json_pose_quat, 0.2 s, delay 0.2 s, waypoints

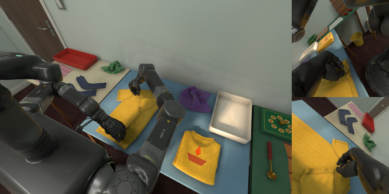R 553 70 53, 0 -14 -99, 0 99 -14, 3, tips 15 38 125, 21 56 125, 4 56 126, -13 56 122, -28 58 109. L 234 6 47, 0 -10 -100, 0 100 -10, 3, tips 15 -37 124, 21 -56 126, 4 -55 125, -13 -56 121, -28 -58 109. Base. Camera 33 -304 725, 57 34 -74, 46 -89 -5
{"right": {"position": [0.553, 0.070, 0.053], "rotation": [0.001, -0.001, -0.997, 0.072], "gripper": 0.003, "thumb": [0.015, 0.038, 0.125], "index": [0.021, 0.056, 0.125], "middle": [0.004, 0.056, 0.126], "ring": [-0.013, 0.056, 0.122], "little": [-0.028, 0.058, 0.109]}, "left": {"position": [0.234, 0.006, 0.047], "rotation": [0.002, -0.002, -0.999, 0.050], "gripper": 0.003, "thumb": [0.015, -0.037, 0.124], "index": [0.021, -0.056, 0.126], "middle": [0.004, -0.055, 0.125], "ring": [-0.013, -0.056, 0.121], "little": [-0.028, -0.058, 0.109]}, "base": [0.000, 0.000, 0.000]}

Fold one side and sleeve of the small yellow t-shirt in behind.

{"right": {"gripper": 0.004, "index": [0.021, 0.056, 0.126], "middle": [0.004, 0.056, 0.125]}, "left": {"position": [0.239, -0.016, 0.041], "rotation": [-0.003, -0.002, -1.000, 0.016], "index": [0.021, -0.057, 0.126], "middle": [0.004, -0.055, 0.126]}, "base": [0.000, 0.000, 0.001]}
